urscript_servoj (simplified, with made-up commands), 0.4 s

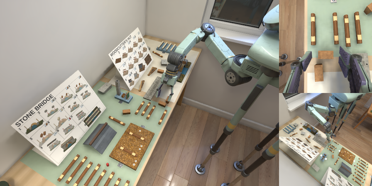R joints 26 109 -84 124 -68 60 -8, 505 343 82, -11 41 -91, 97 25 0, 64. Torso joints 592. Base. Camera 102 983 887, 48 -50 -72, -72 -69 0
servoj([0.4562, 1.8949, -1.4674, 2.1621, -1.1857, 1.0409, -0.1324])
rq_move(119)
set_torso([0.592])
set_base([0.000, 0.000, 0.0000])

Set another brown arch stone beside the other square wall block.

servoj([0.4558, 1.8818, -1.4984, 2.1727, -1.2165, 1.0166, -0.1294])
